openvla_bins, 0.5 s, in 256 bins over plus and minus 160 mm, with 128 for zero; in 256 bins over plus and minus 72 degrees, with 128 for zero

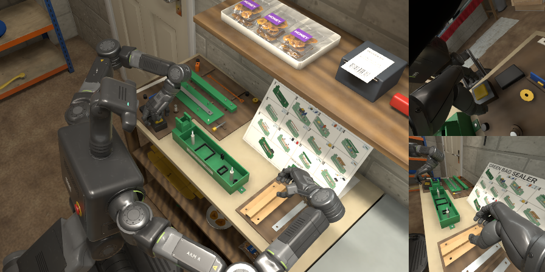R 241 159 1225, -46 36 81, 17 -86 48, 35, tips 15 22 124, 21 72 125, 4 72 125, -12 73 122, -28 74 109. L -187 -74 1542, 0 64 77, 85 -40 33, 68, tips 15 -5 125, 24 -88 126, 6 -89 125, -10 -40 66, -21 -39 60. Base. Camera 2000, 0 -63 -77

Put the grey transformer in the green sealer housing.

128 128 128 128 128 128 93 128 128 128 128 128 128 128 128 128 128 128 128 128 128 128 128 136 137 129 128 128 181 128 128 128 128 128 128 128 128 128 128 128 128 128 128 128 128 128 128
